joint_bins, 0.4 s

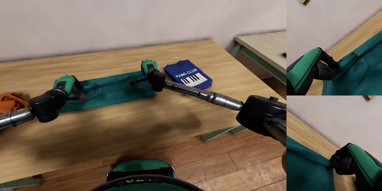R joints 60 35 -75 99 -9 -55 79, 623 -49 36, 52 7 -85, 84 12 53, 0, tips 18 53 119, 23 58 127, 4 49 123, -12 48 122, -28 50 109. L joints 61 81 -82 133 -5 -58 95, 496 278 60, 45 6 -89, -88 -12 -46, 0, tips 15 -41 124, 23 -52 126, 7 -50 125, -13 -47 122, -27 -49 109. Torso joints 221. Base. Camera 144 -5 461, 59 -5 -81, -7 -100 1

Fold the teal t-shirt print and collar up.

121 128 127 127 108 131 138 0 128 128 128 128 128 128 128 128 128 128 128 128 128 128 128 113 123 120 124 94 124 148 1 128 128 128 128 128 128 128 128 128 128 128 128 128 128 128 128 128 128 128
